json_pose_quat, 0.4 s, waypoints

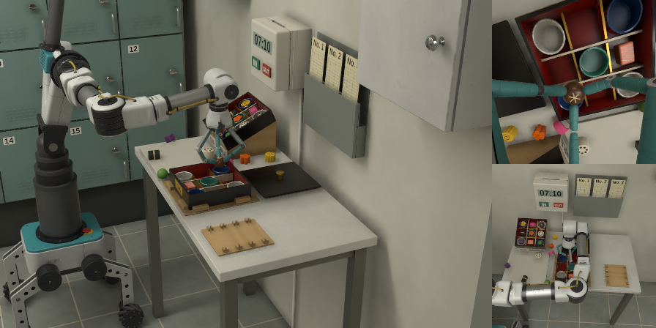R 465 -547 63, 0 0 -100, -69 73 0, 29, tips 0 -19 166, 19 11 167, -18 10 167. Base. Camera -275 -2468 1047, 36 83 -43, 92 -40 0
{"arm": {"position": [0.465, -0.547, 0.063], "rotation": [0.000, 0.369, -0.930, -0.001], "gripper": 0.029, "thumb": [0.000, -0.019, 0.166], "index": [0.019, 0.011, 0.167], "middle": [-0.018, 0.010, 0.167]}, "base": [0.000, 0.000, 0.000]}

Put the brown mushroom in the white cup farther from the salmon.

{"arm": {"position": [0.483, -0.639, 0.047], "rotation": [0.000, 0.372, -0.928, 0.004], "gripper": 0.014, "thumb": [0.000, -0.012, 0.162], "index": [0.005, 0.004, 0.159], "middle": [-0.004, 0.003, 0.159]}}
